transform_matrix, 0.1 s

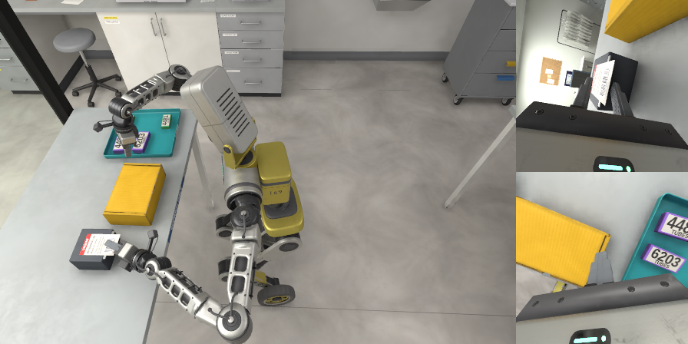R 472 -159 138, 20 9 -97, 40 -92 0, 0. L 495 205 84, 80 -56 -22, -24 4 -97, 34. Base. Camera 63 729 1049, -7 -62 -78, -99 13 -2
right matrix: 0.892 0.403 0.204 0.472 0.393 -0.915 0.092 -0.159 0.224 -0.002 -0.975 0.138; gripper: 0.000
left matrix: -0.550 -0.243 0.799 0.495 -0.829 0.040 -0.558 0.205 0.104 -0.969 -0.224 0.084; gripper: 0.034
base: 0.000 0.000 0.000

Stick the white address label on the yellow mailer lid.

right matrix: 0.892 0.403 0.204 0.473 0.393 -0.915 0.092 -0.159 0.224 -0.002 -0.975 0.139
left matrix: -0.550 -0.239 0.801 0.495 -0.829 0.041 -0.557 0.205 0.101 -0.970 -0.221 0.084
